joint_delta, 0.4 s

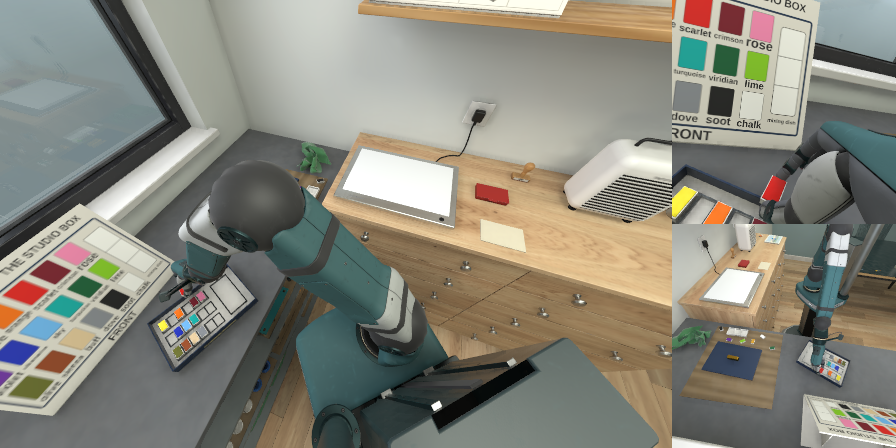R joints -52 31 117 -13 40, 393 476 61, -15 43 -89, 93 36 1, 15, tips 15 25 124, 15 66 126, 6 44 65. Torso joints 568. Base. Camera 7 146 710, 54 -22 -81, -37 -93 0

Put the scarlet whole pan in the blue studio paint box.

R462514522470503485t500504499i501495499m500500500
